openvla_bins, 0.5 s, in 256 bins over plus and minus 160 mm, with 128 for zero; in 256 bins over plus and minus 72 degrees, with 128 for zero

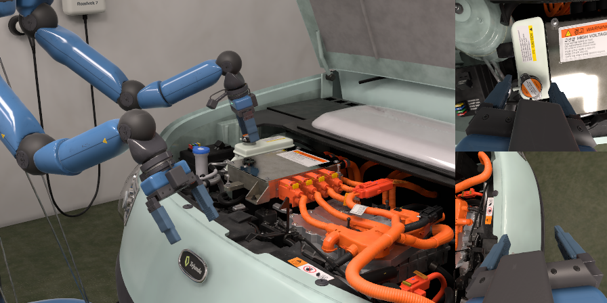R -68 145 1246, 50 86 -5, -68 36 -64, 94. L 67 -54 1901, 28 90 34, 24 28 -93, 79. Camera 1425, -3 -95 -30

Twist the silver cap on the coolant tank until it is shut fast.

128 128 128 128 128 128 255 127 130 127 118 96 142 105
